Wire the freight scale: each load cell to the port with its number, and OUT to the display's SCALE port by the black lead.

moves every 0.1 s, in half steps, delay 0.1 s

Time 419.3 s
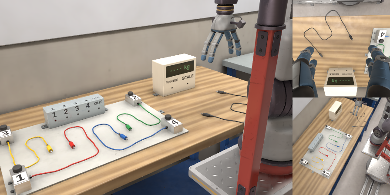C524 R567572505500600501417500444126t518426647i518574647m482574647r482426647e583469422

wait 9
R497500499
R480504493
R459508484
R432512474
R411514465
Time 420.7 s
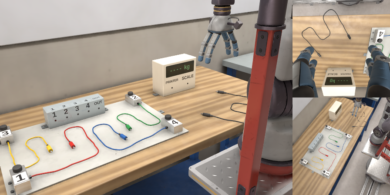C524 R563573504500600501417500444126t518426647i518574647m482574647r482426647e583469421

R393518461
R385520459
R382520456
R382520454
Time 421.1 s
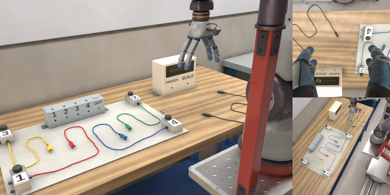C524 R542577496500600501417501444126t518426647i518574647m482574647r482426647e580469422

R381520455
R382520456
R382520456
R382522456
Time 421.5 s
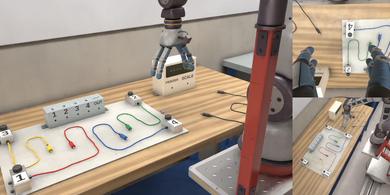C524 R517581486500600501417501444126t518426647i518574647m482574647r482426647e573470427

R381522455
R380520457
R380520457
R382522456
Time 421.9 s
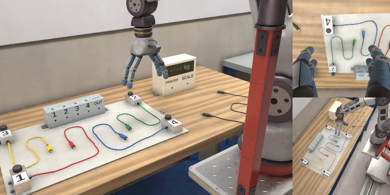C524 R492585476500600501417501444126t518426647i518574647m482574647r482426647e559473432

R382522456
R382520456
R388518460
R399518463
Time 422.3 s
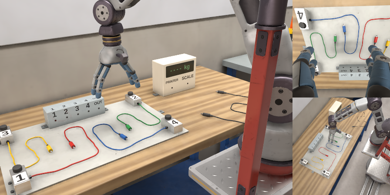C524 R464590466500600500417500444126t518426647i518574647m482574647r482426647e537481434

R420514472
R444510478
R474504490
R491502496500500500500
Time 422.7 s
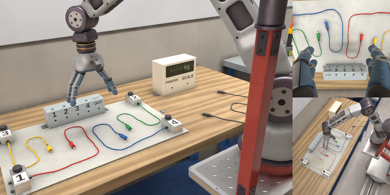C524 R449593460500600500417500444126t518426647i518574647m482574647r482426647e528486434

hold
hold
R514512508t500502500i500499500m500499500r500501500
R528526517500504500500t500505500i500495500m500495500r500505500
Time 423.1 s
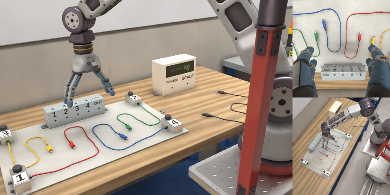C524 R449593460500600500417500444126t518426647i518574647m482574647r482426647e528486434

R547544526500506500500t500508500i500492500m500492500r500508500
R561558535500508500500t500510500i500490500m500490500r500510500
R573568540500508500500t500510500i500489500m500489500r500511500
R575572540500508500500t500508500i500489500m500489500r500511500
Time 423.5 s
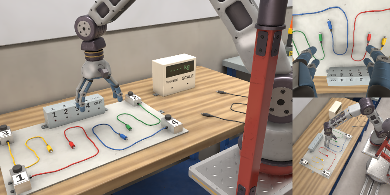C524 R457601465500600500415500447115t518434647i518566647m482566647r482434647e530486437

R570574539500508500500t500506500i500489500m500489500r500511500
R560572533500508500500t500505500i500489500m500489500r500511500
R543560524t500506500i500489500m500489500r500511500
R527542515t500507500i500489497m500489497r500511497
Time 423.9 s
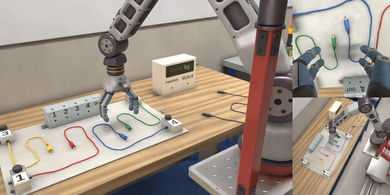C524 R472617473500600500412500452093t518444647i518553647m482553647r482447647e531487443

R513524507t500508499i500489492m500489492r500511492
Rt500508500i500489488m500489488r500511488
R500500500t500508496i500490486m500490486r500510486
Rt500509493i500490490m500490490r500510490
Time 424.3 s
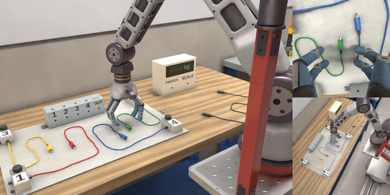C524 R475623475500600500412500453069t518453646i518538640m482538640r482462640e530489446

Rt500509490i500490495m500490495r500510495
Rt500509488i500489499m500489499r500511499
Rt500509491i500495500m500495500r500505500
Rt500509494i500495500m500495500r500505500
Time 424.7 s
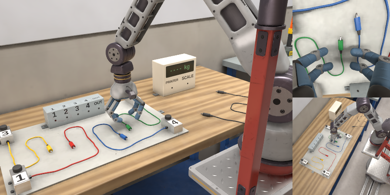C524 R475623475500600500412500453042t518466635i518524631m482524631r482476631e530489445

Rt500508498i500496500m500496500r500504500
Rt500507499
Rt500505500
R500502500t500506500
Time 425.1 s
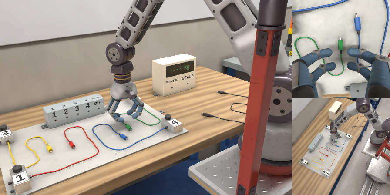C524 R475623475500600500412500453030t518475631i518520631m482520631r482480631e530489445

R500510500t500505498i500493497m500493497r500507497
R501522502t500501500i500499500m500499500r500501500
R499532503t500500499i500499499m500499499r500501499
R501536502t500500501i500503501m500503501r500497501
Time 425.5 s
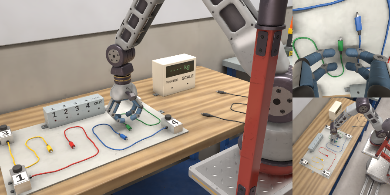C524 R475626475500600500412500453020t518480630i518516630m482516630r482484630e527491447

R500532500500498500500
R500526500
hold
R500504500
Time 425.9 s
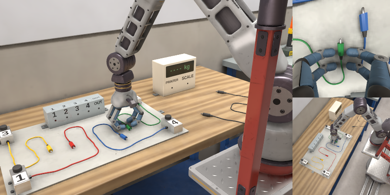C524 R475632475500600500412500452022t518480631i518519630m482519630r482481630e525493448

Rt500502500
Rt500505500i500496500m500497500r500504500
Rt500506500i500495500m500495500r500505500
hold
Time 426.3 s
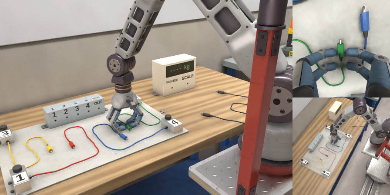C524 R475632475500600500412500452018t518483631i518518630m482518630r482482630e525493449

Rt500503500i500495500m500495500r500505500
Rt500502500i500495500m500495500r500505500
Rt500498500i500501500r500505500
Ri500501500m500495500r500505500
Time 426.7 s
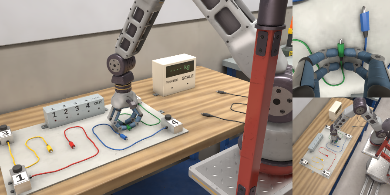C524 R475632475500600500412500452011t518486631i518513631m482512630r482488630e525493449

Rm500495500r500505500
Rt500499500m500495500r500505500
Rm500495500r500505500
Rm500495500r500505500
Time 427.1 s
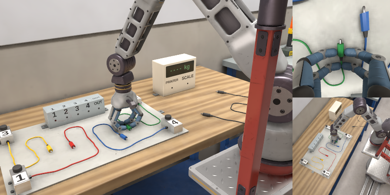C524 R475632475500600500412500452014t518484631i518514631m482508631r482492631e525493449

Rm500494499r500506499
Rt500507497i500492496m500491494r500509494
Rt500515492i500480488m500480485r500520485
Rt500521486i500472478m500471473r500529473
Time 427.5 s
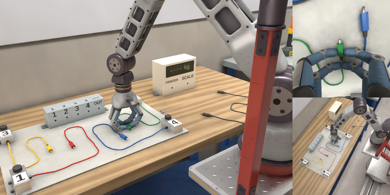C524 R475632475500600500412500452008t518488629i518512629m482507631r482494631e525493448

Rt500520486i500472478m500470473r500530473
hold
Ri500471478
Rt500519487
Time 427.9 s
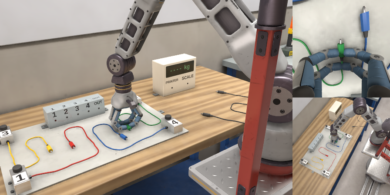C524 R475632475500600500412500452006t518490629i518512629m482506630r482494630e525493449

Rm500470474r500530474
hold
R498494501500502500500
R495484498500506500500
R487472498500516500500
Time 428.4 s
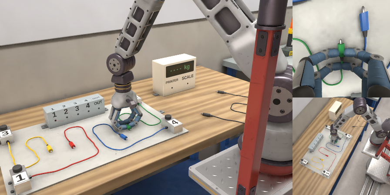C524 R475631475500600500411500454006t518490629i518512629m482506631r482494631e525493448

R478462498500528500500
R468456495500548500500
R459456493500566500500
R449460492500584500500
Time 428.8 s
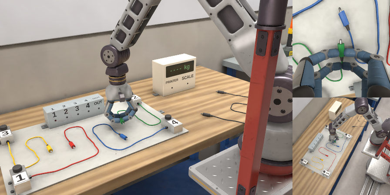C524 R469622474500600500401500485006t518490629i518512629m482506631r482494631e527491445

R442466491502596499500
R440474490502604499500
R440484490500606500500
R442492491501608502500
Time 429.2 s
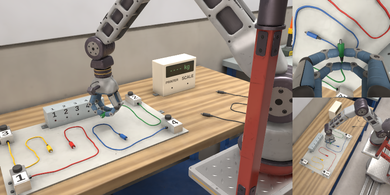C524 R456616472500600500416500554006t518490629i518512629m482506631r482494631e522493443

R442498491501608502500
R444500490500606500500
R445502492500606500500
R446500489502608499500i500470477m500469473r500531472
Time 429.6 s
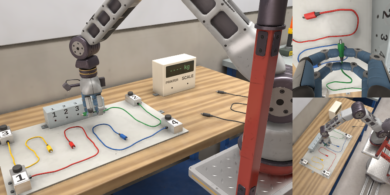C524 R445616470500600500478500598006t518490629i518512629m482506631r482494631e516498442

R444500490502608499500
R445504492501606502500
R448504493501602502500
R455510493500590500500
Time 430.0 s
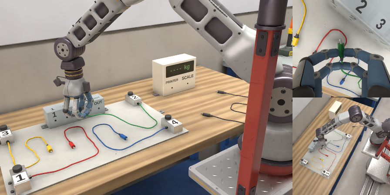C524 R434616468500600500544500590006t518490629i518512630m482507631r482494631e511503442

R462520498500574500500
R475530500501554502500
R484536504501534502500
R491536505500520500500
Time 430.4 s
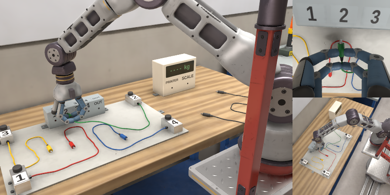C524 R427621468500600500581500559006t518490629i518512630m482507631r482494631e505509442

R496530505500510500500
R499518503500504500500
hold
hold
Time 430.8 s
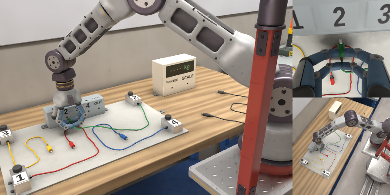C524 R427626469500600500585500553006t518490629i518512630m482507631r482494631e502513443

hold
R499500503
R497498506
R496498509
R494498510
R492500511
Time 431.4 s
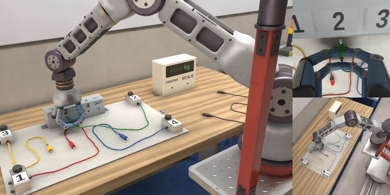C524 R426626470500600500585500553006t518490629i518512630m482507631r482494631e502514444

R492500511
R494500510
R494498510
R494498510
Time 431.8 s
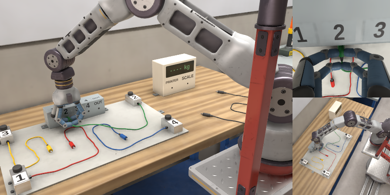C524 R425626472500600500585500553006t518490629i518512630m482507631r482494631e501516445

R492498511501500502500
R491498512
R490498515
R487498519
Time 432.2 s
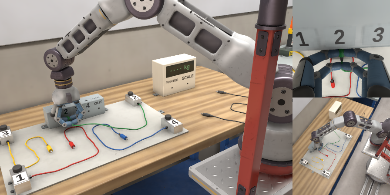C524 R424626473500600500585500553006t518490629i518512630m482507631r482494631e501516446

R487498519
R487496519
R500500500500500500500
R500498500
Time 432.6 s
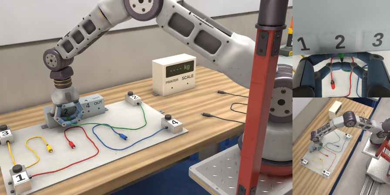C524 R423626474500600500585500553006t518490629i518512630m482507631r482494631e501517446

hold
hold
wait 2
R501496502
R502498499501500502500
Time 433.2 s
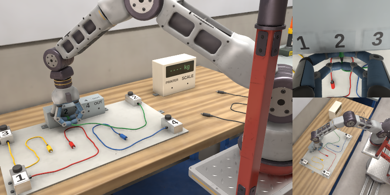C524 R423626474501600500585500553006t518490629i518512630m482507631r482494631e501517446

R502498499
hold
R502498499
hold
Rt500520486r500531472
Rt500514490i500477484m500477481r500523481
Rt500501498i500493495m500496494r500504494
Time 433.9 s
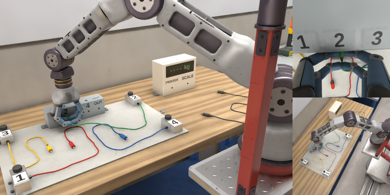C524 R424626474500600500585500553006t518489630i518512630m482506631r482494631e501516446

Rt500492502i500506500m500511499r500489499
Rt500491502i500508500m500514499r500486499
Rt500492502i500509501m500515501r500485501
Rt500496500i500505501m500508501r500492501
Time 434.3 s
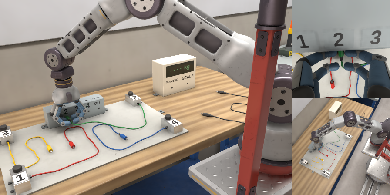C524 R424625474500600500585500553018t518482631i518517630m482516630r482485630e501516446

Rt500500499m500502500r500498500
R500498500m500499500r500501500
R502490499i500499500
R503476496
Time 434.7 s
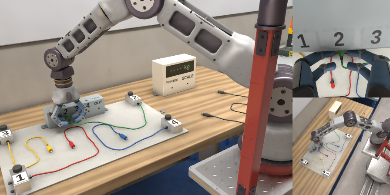C524 R424625474500600500585500553023t518481631i518520631m482520630r482480630e501516446

R506460490
R509452483
R513454479
R514462481
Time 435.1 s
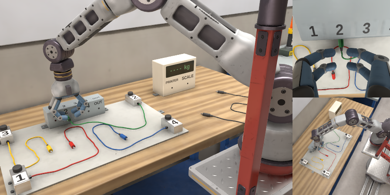C524 R425617471500600500585500553022t518481630i518519630m482520630r482481630e504511444

R509478488
hold
hold
hold
R490502487
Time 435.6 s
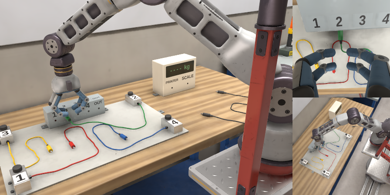C524 R427613469500600500585500553022t518481630i518519630m482520630r482481630e507507442

R482502471
R473506451499498498500
R467508436
R459512427500498500500
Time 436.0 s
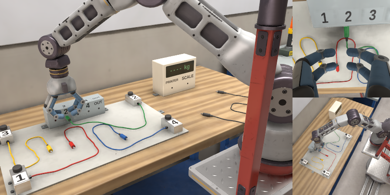C524 R424613463500600500585500553022t518481630i518519630m482520630r482481630e505509439

R458514425
R463526434500498500500
R469534444
R478534462498498501500
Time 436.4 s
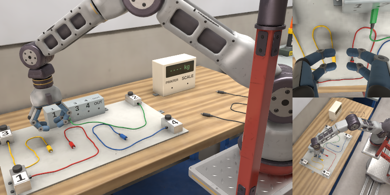C524 R415617448500600500584500555022t518481630i518519630m482520630r482481630e499514432

R487528477
R494518490
hold
hold
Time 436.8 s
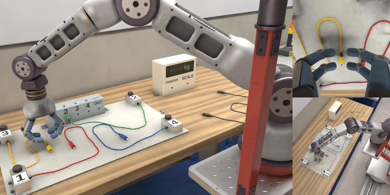C524 R412623442500600499583500555022t518481630i518519630m482520630r482481630e495518430

hold
R501510502
R501520502
R502530499
R501534497
